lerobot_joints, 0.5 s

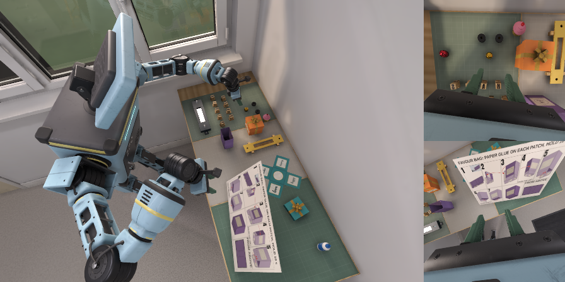R joints 129 51 -91 116 -90 85 54, 485 -215 373, 39 6 -92, 19 -98 2, 45. L joints 72 48 -50 88 -127 87 37, 588 372 147, 31 9 -95, 15 -99 -4, 47. Torso joints 470. Base. Camera 552 -455 1142, -9 48 -87, 99 8 -6
{"right_j1.pos": 129.3, "right_j2.pos": 51.3, "right_j3.pos": -91.1, "right_j4.pos": 116.1, "right_j5.pos": -90.4, "right_j6.pos": 85.3, "right_j7.pos": 54.2, "right_grip.pos": 41, "left_j1.pos": 72.0, "left_j2.pos": 47.6, "left_j3.pos": -49.8, "left_j4.pos": 88.0, "left_j5.pos": -127.4, "left_j6.pos": 86.8, "left_j7.pos": 37.0, "left_grip.pos": 43, "t1.pos": 469.8, "forward.pos": 0.0, "left.pos": 0.0, "turn_left.pos": 0.0}

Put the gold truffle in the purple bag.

{"right_j1.pos": 129.4, "right_j2.pos": 51.4, "right_j3.pos": -91.1, "right_j4.pos": 116.3, "right_j5.pos": -90.4, "right_j6.pos": 85.3, "right_j7.pos": 54.3, "right_grip.pos": 41, "left_j1.pos": 67.2, "left_j2.pos": 43.4, "left_j3.pos": -50.4, "left_j4.pos": 78.8, "left_j5.pos": -136.8, "left_j6.pos": 77.8, "left_j7.pos": 49.9, "left_grip.pos": 43, "t1.pos": 469.8, "forward.pos": 0.0, "left.pos": 0.0, "turn_left.pos": 0.0}
